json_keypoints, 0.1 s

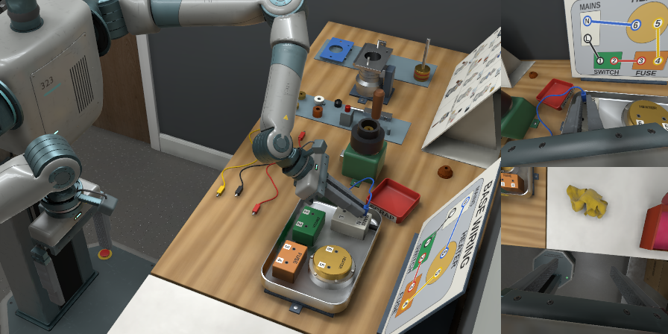R 438 -365 262, 0 0 -100, 0 -100 0, 128. L 773 171 79, 74 24 -63, 31 -95 0, 11. Base. Camera 1068 -912 1245, -34 64 -69, 89 46 0
{"right": {"points": [438.0, -364.8, 382.4, 437.8, -290.7, 262.5, 437.8, -438.7, 262.3]}, "left": {"points": [684.8, 141.6, 154.6, 778.2, 156.2, 79.1, 768.7, 185.5, 79.3]}, "base": [0.0, 0.0, 0.000]}

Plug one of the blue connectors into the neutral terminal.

{"right": {"points": [438.1, -364.8, 382.3, 437.9, -290.8, 262.3, 437.9, -438.8, 262.3]}, "left": {"points": [684.2, 141.5, 140.1, 774.0, 160.6, 62.2, 767.9, 179.6, 62.3]}, "base": [0.0, 0.1, 0.000]}
